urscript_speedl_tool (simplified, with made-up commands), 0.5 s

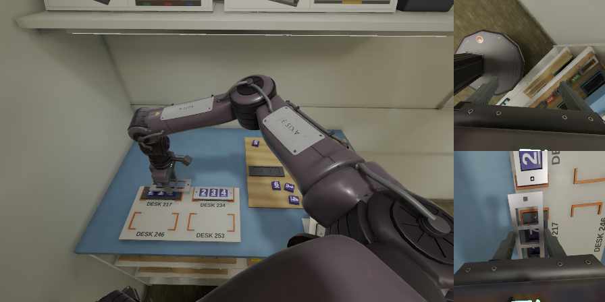R -208 578 384, 1 100 -1, -3 -1 -100, 51. L -206 611 4, -12 99 0, -62 -7 78, 110. Base. Head -34 46. Camera 641, 0 72 69, 100 0 0

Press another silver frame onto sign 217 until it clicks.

right: speedl(in_tool([-0.074, 0.027, 0.014, 0.01, 0.00, -0.02]), a=5)
right: rq_move(159)
left: speedl(in_tool([0.001, 0.000, 0.000, 0.00, 0.00, 0.00]), a=5)
left: rq_move(0)
set_base([0.000, 0.000, 0.000])
set_head([0.00, 0.00])
